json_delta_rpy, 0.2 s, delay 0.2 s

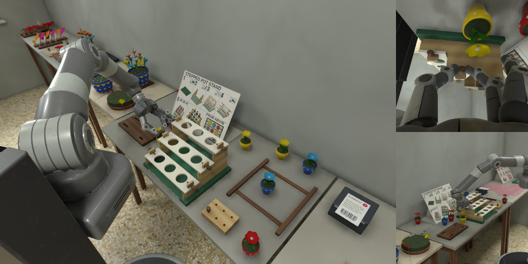R 602 93 131, -32 -63 -71, 89 -46 0, 10, tips 0 -18 175, 30 95 176, 0 15 177, -30 95 176. Base. Camera -200 -419 856, 72 28 -63, 31 -95 -6

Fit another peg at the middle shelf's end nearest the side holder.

{"arm": {"grip": 0.10, "thumb": {"thumb_x": 0.0, "thumb_y": -6.5, "thumb_z": 1.3}, "middle": {"middle_x": 0.0, "middle_y": 8.4, "middle_z": 2.2}}}
